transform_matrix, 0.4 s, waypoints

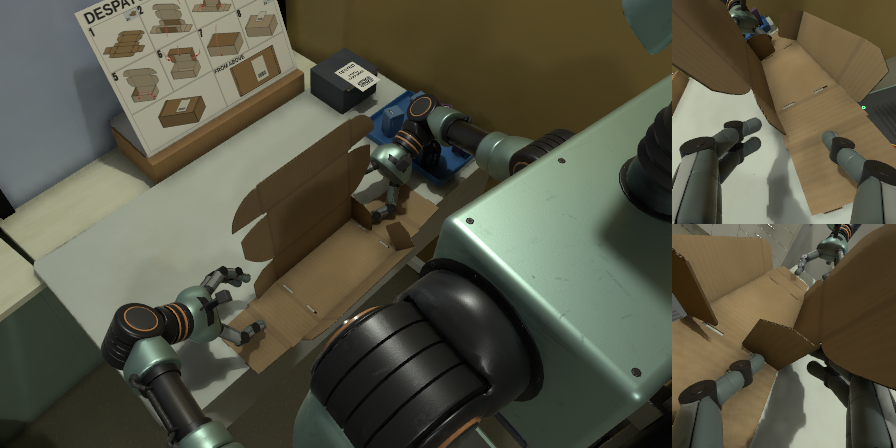R 508 -106 31, -15 87 -46, 72 42 56, 46, tips 0 -30 145, 12 32 147, -12 33 146. L 450 183 54, 14 -80 -58, -90 14 -41, 66, tips 0 51 146, 12 -32 147, -12 -33 146. Base. Camera -22 375 926, 47 -38 -80, -60 -80 3
right matrix: -0.681 0.716 -0.154 0.508 0.244 0.420 0.874 -0.106 0.691 0.558 -0.461 0.031; gripper: 0.046; thumb: 0.000 -0.030 0.145; index: 0.012 0.032 0.147; middle: -0.012 0.033 0.146
left matrix: -0.413 -0.900 0.140 0.450 -0.582 0.142 -0.801 0.183 0.701 -0.412 -0.582 0.054; gripper: 0.066; thumb: 0.000 0.051 0.146; index: 0.012 -0.032 0.147; middle: -0.012 -0.033 0.146
base: 0.000 0.000 0.000

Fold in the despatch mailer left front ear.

right matrix: -0.694 0.706 -0.141 0.507 0.249 0.418 0.874 -0.105 0.676 0.571 -0.466 0.019; gripper: 0.068; thumb: 0.000 -0.053 0.147; index: 0.012 0.031 0.147
left matrix: -0.224 -0.947 0.231 0.396 -0.741 0.012 -0.671 0.186 0.633 -0.321 -0.705 0.064; gripper: 0.042; thumb: 0.000 0.033 0.146; index: 0.012 -0.028 0.147; middle: -0.012 -0.028 0.146
